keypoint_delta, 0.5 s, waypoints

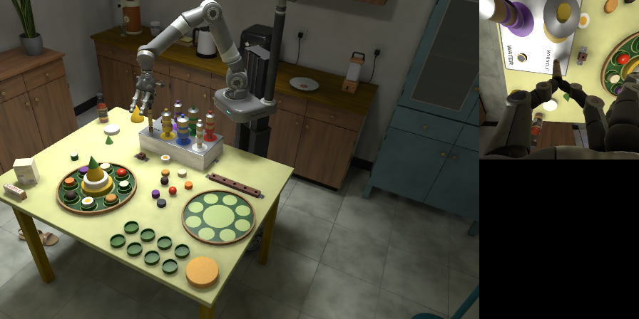R -427 1008 1780, -2 100 -5, -34 -6 -94, 0, tips 0 -13 176, 30 121 160, 0 9 178, -30 119 162. Base. Camera 2133, 5 60 80, 100 -8 0

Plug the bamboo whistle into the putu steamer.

R504517500t500506497i500499500m500490496r500502499 B500500500
